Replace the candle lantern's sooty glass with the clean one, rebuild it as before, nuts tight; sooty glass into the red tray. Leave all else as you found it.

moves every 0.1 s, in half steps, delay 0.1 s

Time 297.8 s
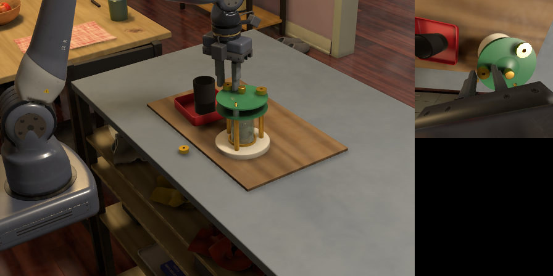C531 R502672591500600500586500450032e429579564

R498500500500388502500
R500500498500388502500
R500500498500388500500
R498498498500390500500
R498498498500390500500
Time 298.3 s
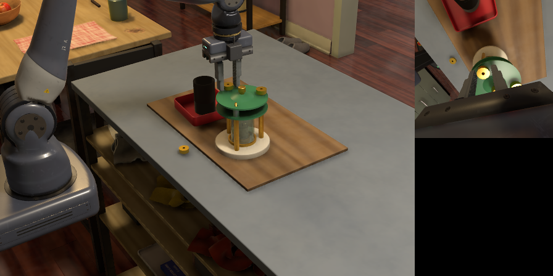C531 R502672592500600500587500550032e430580564

R500498498500388500500
R500500500500396500500
R500500500500434500500
hold
hold
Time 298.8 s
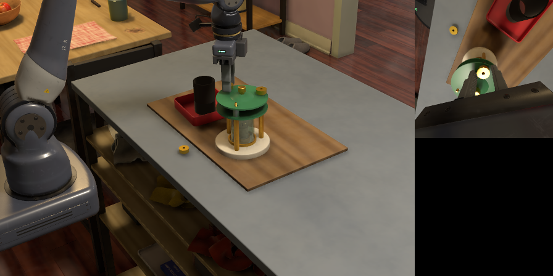C531 R502672592500600500525500597032e430579564

R498498498500500500500
hold
R500498498500500500468
hold
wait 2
R498500498500508500500
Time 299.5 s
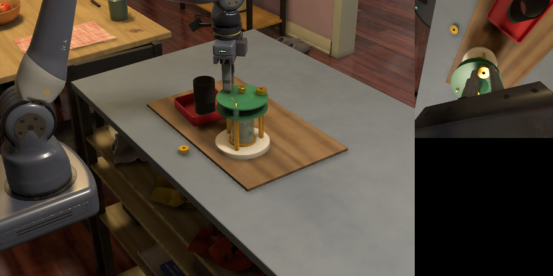C531 R502672591500600500523500597023e430579564

R498500498500546500500
R498500498500588500500
R498500500500608500500
R498500500500612498500
R498500500500612498500
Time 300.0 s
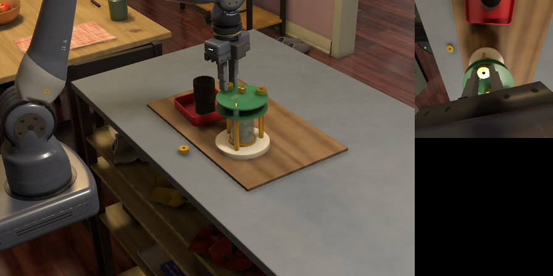C531 R502672591500600500577500563023e430579564

R498500500500612498500
R500500500502612500500
R500500500502610498500
R500500500500610498500
R500500500500612498500
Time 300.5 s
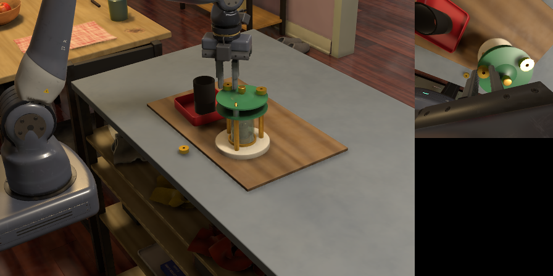C531 R502672591500600500597500475023e430579564

R500500500500614498500
R502500500500612498500
R502500500500612498500
R502498500500612498500
R502498500500610498500
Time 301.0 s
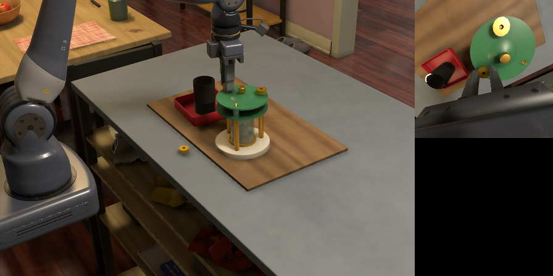C531 R502672591499600500516500401023e430580564

R502498498499612496500
R502498498499612496500
R502498498500612498500
R501498496500612498500
R501498496500612498500
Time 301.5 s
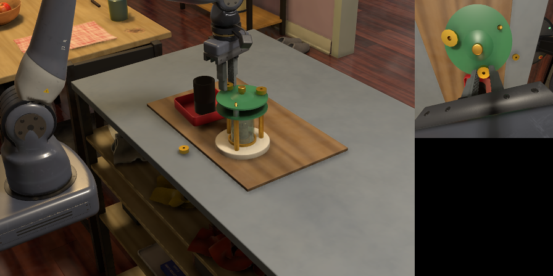C531 R502672592500600500430500429023e429579564

R499498496500610498500
R499498496500612498500
R499498496500614498500
R499498496500612498500
R497498494500612498500
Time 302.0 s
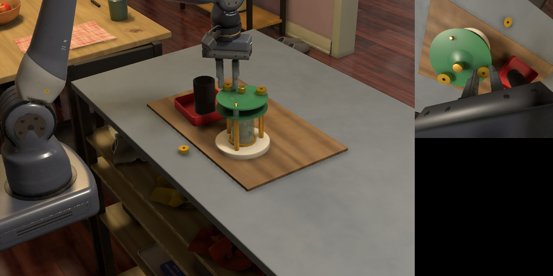C531 R502672592500600500406500535023e429579564

R497498494500604500500
R497498496498566500500
R497498496498524500500
hold
hold
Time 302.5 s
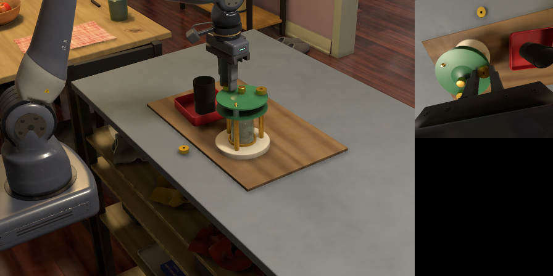C531 R502672592500600500443500582023e430579564

R497498496500498500510
R497498496500498500509
hold
hold
R498498498500492500500
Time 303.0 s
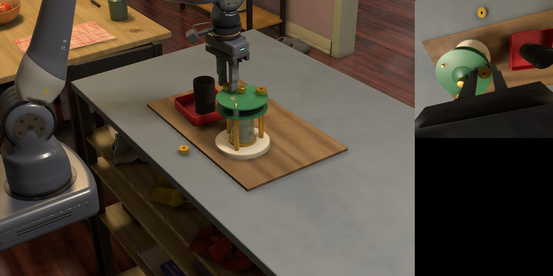C531 R502672591500600500443500582032e429579564

R498498498500454500500
R498500498500412500500
R500500498500392500500
R500498500500388500500
R500498500500388500500
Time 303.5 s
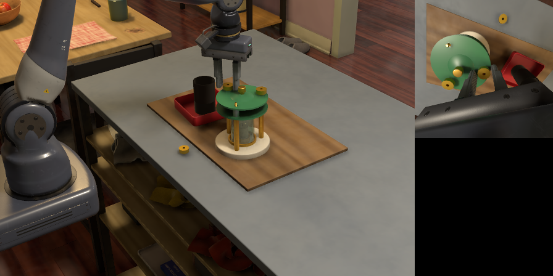C531 R502672591500600500409500541032e429579564

R498500498500388500500
R498500498500388500500
R500498498498388500500
R500498498498388500500
R498500498500390502500
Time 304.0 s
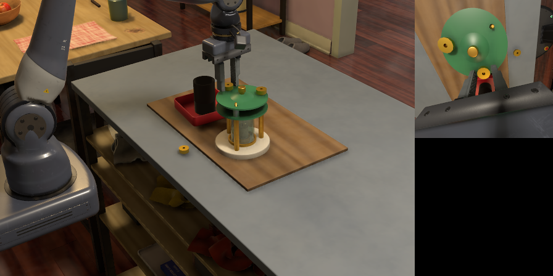C531 R502672591500600500420500441032e429579564

R498500498500390502500
R500498500500388500500
R500498500500388500500
R500498498500388500500
R500500498500388500500
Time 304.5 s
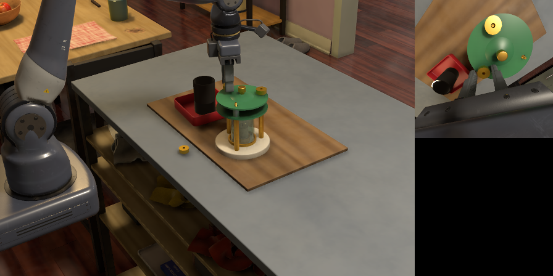C531 R502672591500600500521500402032e429579564

R498500498500388500500
R498498498498388502500
R498498498498388502500
R500500500500388500500
R500500500500388500500
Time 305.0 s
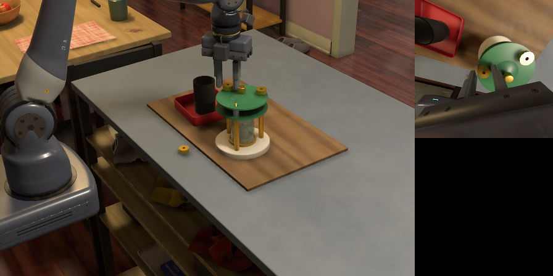C531 R502672591500600500591500460032e429579564

R500498498500388500500
R498498498500388500500
R498498498500388500500
R500500498500388500500
R500500498500388502500
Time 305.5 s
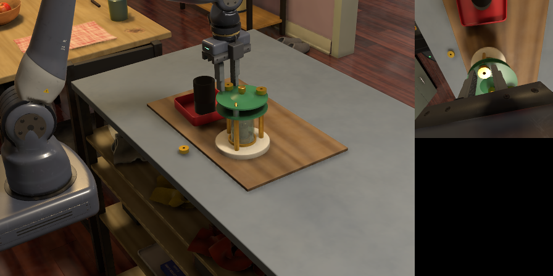C531 R502672591500600500581500559032e429579564

R500500498500396502500
R500498500500436500500
R498498500500476498500
hold
hold
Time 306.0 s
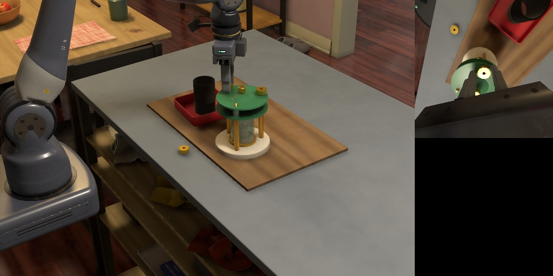C531 R502672591500600500522500598032e429579564

R500500498500502500468
hold
hold
hold
R498498498500506500500
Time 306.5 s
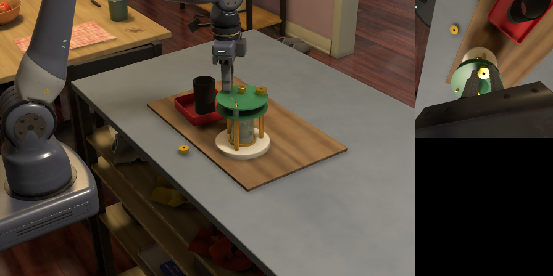C531 R502672592500600500523500597023e429579564

R498498498500544500500
R498498498500586500500
R500498498500606500500
R500498498500610500500
R500498498500610500500
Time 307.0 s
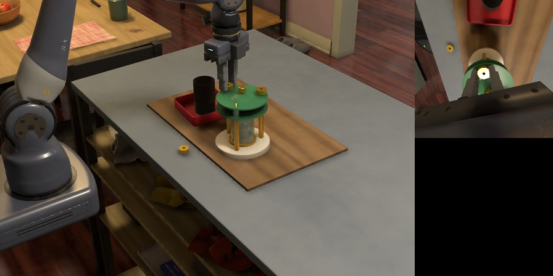C531 R502672592500600500576500565023e429579564

R498498498500610498500
R498498498500610498500
R498498498502608498500
R498498498502610498500
R498498498500608500500
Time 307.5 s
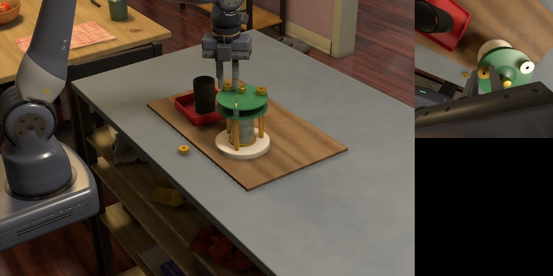C531 R502672592500600500595500469023e429579564

R498498498500610500500
R498498498500610500500
R498498498500610500500
R498498498500608498500
R498498498500608498500
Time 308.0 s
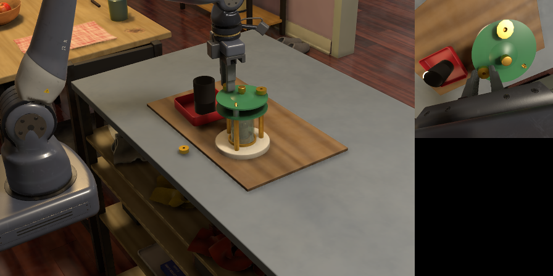C531 R502672592500600500533500406023e430579564

R498498498500610500500
R498500498500610500500
R498500498500610500500
R498500498500608500500
R498500498500606498500
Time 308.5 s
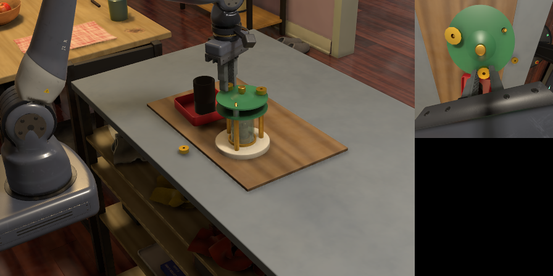C531 R502672591500600500437500422023e430579564

R498500498500590498500
R498500498500572498500
R498500498500554500500
R498500498500540500500
R498500498500522500500
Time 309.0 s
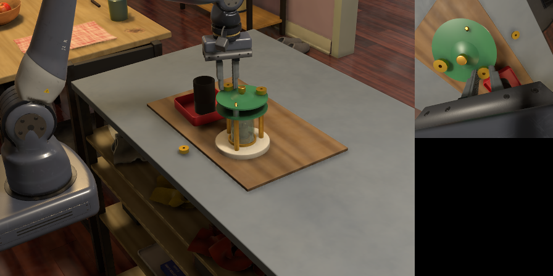C531 R502672591500600500400500491023e430579564

hold
hold
R498500498500502500513
hold
hold
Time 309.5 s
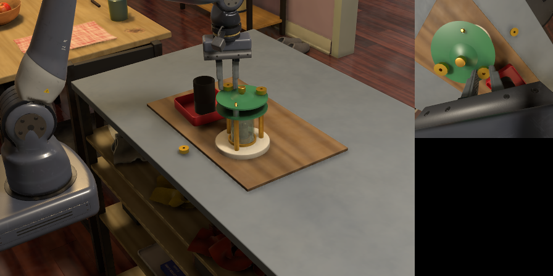C531 R502672591500600500400500497024e429579564

R500498498
R500494498
R500476498500498500500
R495458497500494500500
R485464492500482500500
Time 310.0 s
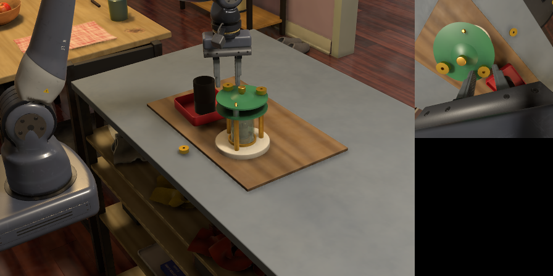C531 R502669591500600500400500496036e429579564

R472484488500470500500
R466498487500464500500
R466502487500462500500
R467506485500462500500
R467510485500462500500
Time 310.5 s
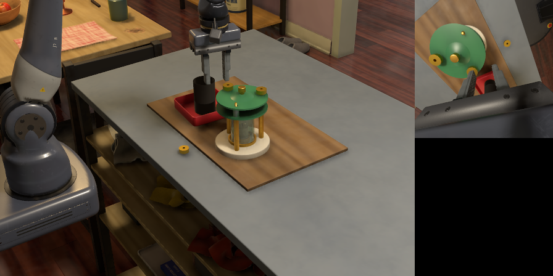C531 R495666589500600500404500471036e422576561

R468512487500462500500
R468514487500464502500
R470516486500464502500
R472518486500462500500
R472520488500462500500
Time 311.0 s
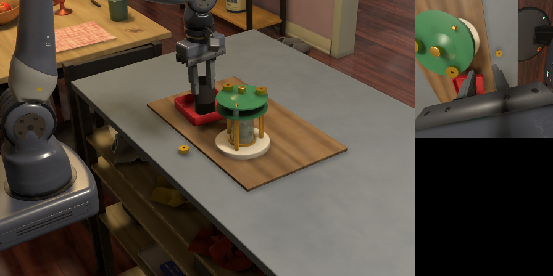C531 R486670585500600500423500436036e416574558

R472522490500464500500
R476524491500464500500
R476526489500462500500
R478528491500462502500
R480530491500464502500
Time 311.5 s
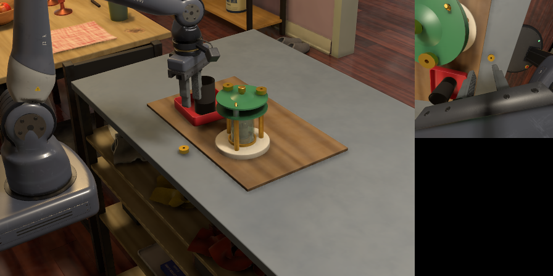C531 R479677582500600500450500413036e412573557

R483532493500464500500
R485532494500462500500
R487532494500462500500
R489532494500464500500
R489534496500464500500
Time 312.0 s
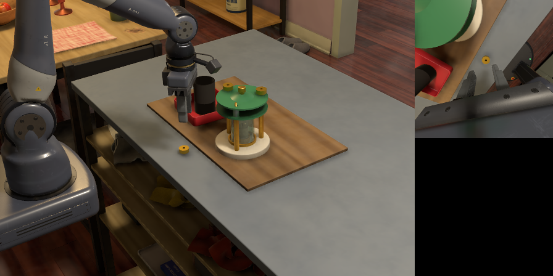C531 R475686580500600500483500401036e414573558

R491534497500462500500
R493534497500462500500
R495534497500464500500
R495536497500464500500
R498536498500464500500
